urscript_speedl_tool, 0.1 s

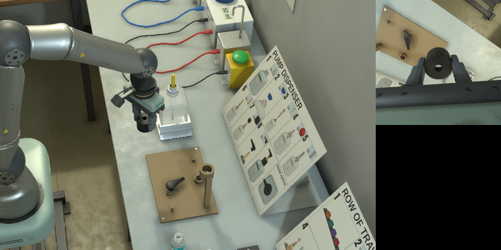R -85 1312 1152, 0 100 0, -74 0 67, 44. Base. Camera 1529, 2 75 66, 100 -3 0

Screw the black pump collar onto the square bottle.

speedl(in_tool([-0.204, 0.058, -0.057, 0.02, -0.01, -0.58]), a=5)
rq_move(175)
set_base([0.000, 0.000, 0.00])
